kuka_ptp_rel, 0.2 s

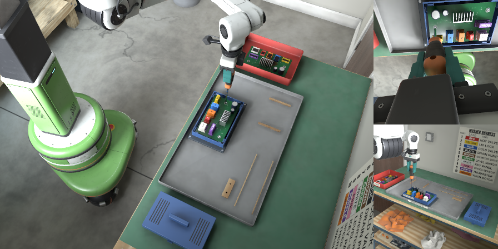R joints -64 74 84 114 -77 -100 -43, 722 42 206, 3 0 -100, -9 -100 0, 31. Torso joints 520. Base. Camera 770 -750 1187, -13 49 -86, 97 24 -1

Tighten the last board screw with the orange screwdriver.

PTP_REL {A1 0.90, A2 -1.48, A3 -1.64, A4 -0.04, A5 1.14, A6 -2.61, A7 -24.14}
GRIP(0.0)
SET_torso({t1 -2.0})
